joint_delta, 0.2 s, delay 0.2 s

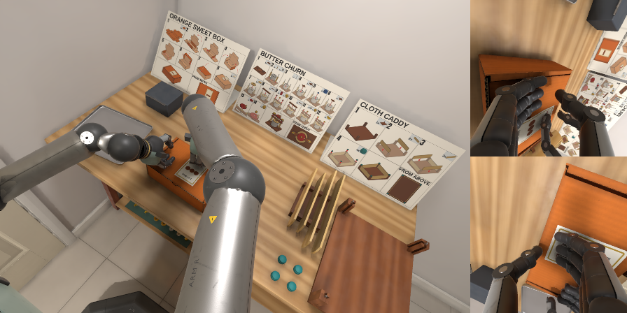R joints 93 -15 -124 43 -57 17 -45, 667 92 97, 21 8 -97, -90 -37 -22, 21, tips 0 -19 145, 23 18 147, 0 19 147, -23 18 147. L joints 16 29 -20 112 -50 -67 -92, 607 195 98, 67 -5 -74, 74 15 66, 18, tips 0 20 145, 23 -12 145, 0 -16 146, -23 -18 147. Torso joints 765. Base. Camera 193 -161 828, 59 17 -79, 49 -85 19

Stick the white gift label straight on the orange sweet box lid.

R506540533598522421542505t500500500i500510503m500504502r500500500 L498519480494541520483507t500500500i500479505m500493502r500499500 T499 B500500500
